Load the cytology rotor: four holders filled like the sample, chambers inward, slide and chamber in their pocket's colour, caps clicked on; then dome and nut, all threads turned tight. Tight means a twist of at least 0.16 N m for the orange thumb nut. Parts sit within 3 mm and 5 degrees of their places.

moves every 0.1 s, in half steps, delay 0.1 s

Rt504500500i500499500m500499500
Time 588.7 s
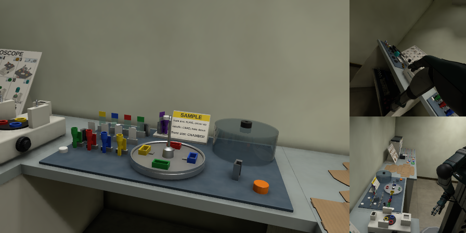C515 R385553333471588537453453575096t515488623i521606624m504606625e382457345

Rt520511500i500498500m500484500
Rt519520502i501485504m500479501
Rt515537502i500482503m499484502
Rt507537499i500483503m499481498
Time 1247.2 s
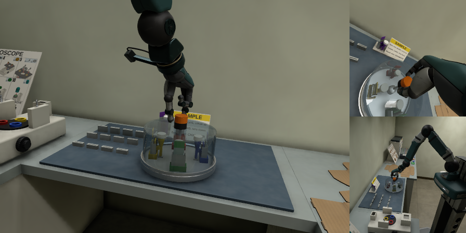C515 R504541409500600500562500579024t516521624i515574626m507544570e466409354

hold
Rt499496500i500503500
Rt500495500
Ri500503500
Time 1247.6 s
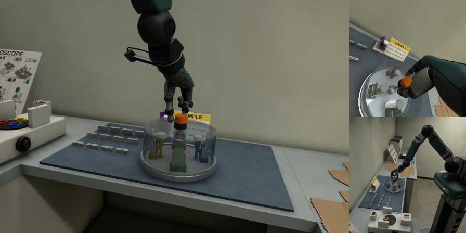C515 R504541409500600500562500579025t515519625i515575626m507543574e466409354

hold
hold
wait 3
R500482500
R500464500
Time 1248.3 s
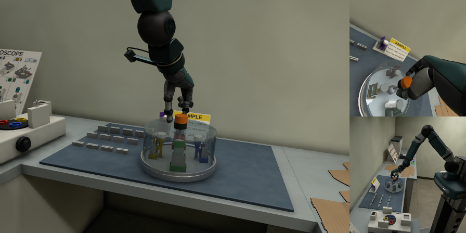C515 R504541409500600500562500579029t515516625i515577626m507543574e466409354

R503440498501502502500
R509424496501506502500
R527416493501510502500
R546416489501512502500
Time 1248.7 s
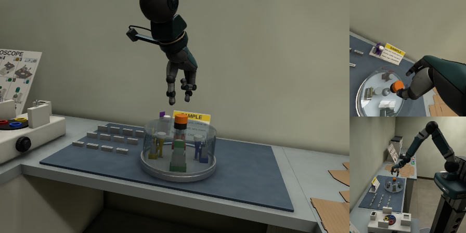C515 R505527409499600501564500577029t515516625i515577626m507543574e462402348

R568432485500514500500
R585454481500516500500
R597476477499516498500
R600492475497516500500
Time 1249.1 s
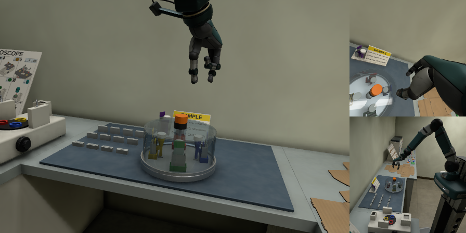C515 R520515406499600502572500569029t515516625i515577626m507543574e461396340

R598502476497514500500
R591508476499512498500
R570514481499508496500
R547518486500504497500
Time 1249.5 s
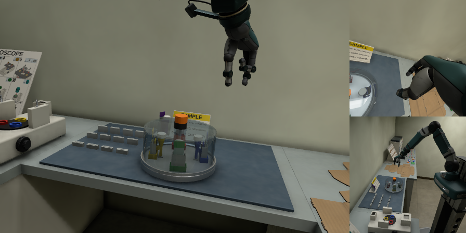C515 R540515401499600500578500562029t515516625i515577626m507543574e470401340

R524512492499502498500
hold
hold
hold
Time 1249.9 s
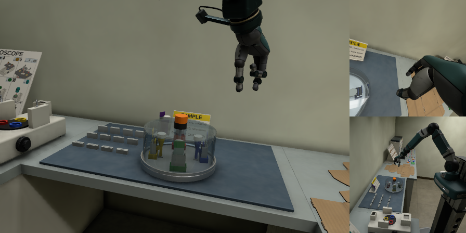C515 R544518400500600500579500561029t515516625i515577626m507543574e473404340

hold
hold
R500500500
hold
